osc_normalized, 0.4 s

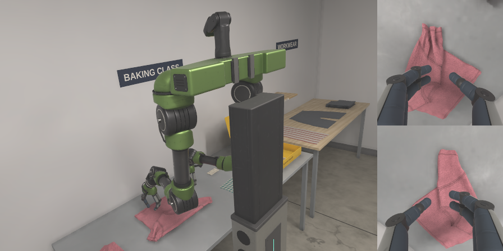R 505 -177 150, 0 -1 -100, -88 47 0, 34, tips 0 -26 146, 12 25 146, -12 25 146. L 508 141 149, 0 2 -100, 91 41 0, 34, tips 0 26 146, 12 -25 147, -12 -25 147. Base. Camera -598 764 1040, 71 -62 -32, -68 -72 -10

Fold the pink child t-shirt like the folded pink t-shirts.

[0.017, 0.040, -0.203, 0.011, -0.004, -0.039, 0.45, 0.000, 0.000, 0.000, 0.000, 0.000, 0.000, 0.000, 0.000, 0.000, 0.014, -0.048, -0.198, -0.015, -0.003, 0.025, 0.45, 0.000, 0.000, 0.000, 0.000, 0.000, 0.000, 0.000, 0.000, 0.000, 0.000, 0.000, 0.000]
